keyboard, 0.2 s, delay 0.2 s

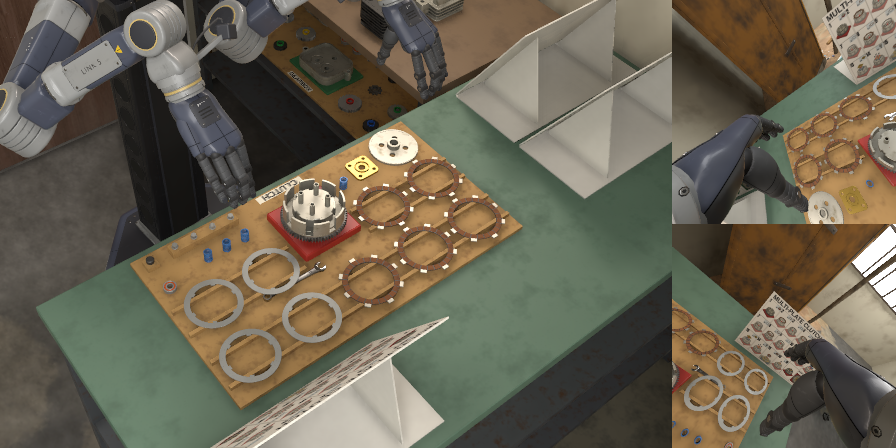R -139 940 896, 0 100 0, 67 0 -74, 96, tips 15 -12 123, 21 106 124, 4 106 125, -13 107 122, -28 104 102. L 158 1002 1207, 0 100 0, -67 0 74, 96, tips 15 12 123, 21 -106 124, 4 -106 125, -13 -107 122, -28 -104 102. Base. Camera 1303, 3 76 65, 100 -3 0

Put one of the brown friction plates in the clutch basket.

R> d1 L> d1 B 14 15 -1.5
